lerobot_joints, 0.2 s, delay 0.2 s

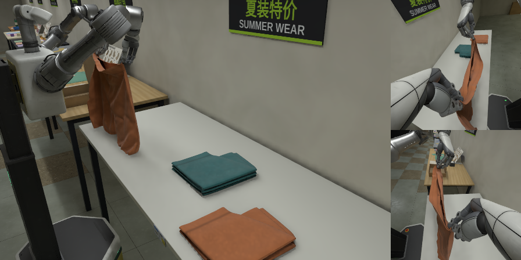R joints 123 87 -90 131 138 -63 18, 412 -172 1267, -40 0 -92, 56 79 -25, 0, tips 21 60 129, 31 62 138, 5 46 130, -11 49 129. L joints 73 76 -27 132 126 -85 36, 412 177 1267, -39 0 -92, -57 79 24, 0, tips 17 -41 135, 26 -53 135, 9 -55 137, -11 -51 132. Torso joints 767. Base. Camera -218 -1657 1587, 52 75 -40, 81 -58 -4
{"right_j1.pos": 123.2, "right_j2.pos": 86.5, "right_j3.pos": -90.1, "right_j4.pos": 131.1, "right_j5.pos": 137.6, "right_j6.pos": -63.0, "right_j7.pos": 18.0, "right_grip.pos": 0, "right_thumb_x.pos": 20.6, "right_thumb_y.pos": 60.0, "right_thumb_z.pos": 128.9, "right_index_x.pos": 30.7, "right_index_y.pos": 62.3, "right_index_z.pos": 137.8, "right_middle_x.pos": 5.4, "right_middle_y.pos": 45.8, "right_middle_z.pos": 129.8, "right_ring_x.pos": -11.3, "right_ring_y.pos": 49.1, "right_ring_z.pos": 129.1, "left_j1.pos": 73.4, "left_j2.pos": 76.3, "left_j3.pos": -27.5, "left_j4.pos": 131.8, "left_j5.pos": 126.0, "left_j6.pos": -85.1, "left_j7.pos": 35.5, "left_grip.pos": 0, "left_thumb_x.pos": 16.8, "left_thumb_y.pos": -40.6, "left_thumb_z.pos": 134.9, "left_index_x.pos": 26.1, "left_index_y.pos": -53.0, "left_index_z.pos": 135.4, "left_middle_x.pos": 9.3, "left_middle_y.pos": -55.0, "left_middle_z.pos": 136.7, "left_ring_x.pos": -11.4, "left_ring_y.pos": -51.4, "left_ring_z.pos": 131.8, "t1.pos": 766.7, "forward.pos": 0.0, "left.pos": 0.0, "turn_left.pos": 0.0}

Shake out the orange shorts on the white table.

{"right_j1.pos": 117.4, "right_j2.pos": 84.0, "right_j3.pos": -94.1, "right_j4.pos": 132.2, "right_j5.pos": 127.2, "right_j6.pos": -55.7, "right_j7.pos": 20.0, "right_grip.pos": 0, "right_thumb_x.pos": 22.0, "right_thumb_y.pos": 79.2, "right_thumb_z.pos": 117.1, "right_index_x.pos": 18.5, "right_index_y.pos": 31.4, "right_index_z.pos": 124.8, "right_middle_x.pos": 5.4, "right_middle_y.pos": 45.4, "right_middle_z.pos": 129.6, "right_ring_x.pos": -11.4, "right_ring_y.pos": 49.0, "right_ring_z.pos": 129.0, "left_j1.pos": 67.9, "left_j2.pos": 74.4, "left_j3.pos": -32.1, "left_j4.pos": 132.8, "left_j5.pos": 114.9, "left_j6.pos": -81.9, "left_j7.pos": 34.7, "left_grip.pos": 0, "left_thumb_x.pos": 21.8, "left_thumb_y.pos": -80.4, "left_thumb_z.pos": 115.0, "left_index_x.pos": 18.2, "left_index_y.pos": -31.6, "left_index_z.pos": 124.6, "left_middle_x.pos": 5.9, "left_middle_y.pos": -41.7, "left_middle_z.pos": 129.1, "left_ring_x.pos": -11.4, "left_ring_y.pos": -52.1, "left_ring_z.pos": 131.7, "t1.pos": 766.3, "forward.pos": 0.2, "left.pos": 0.2, "turn_left.pos": 0.0}
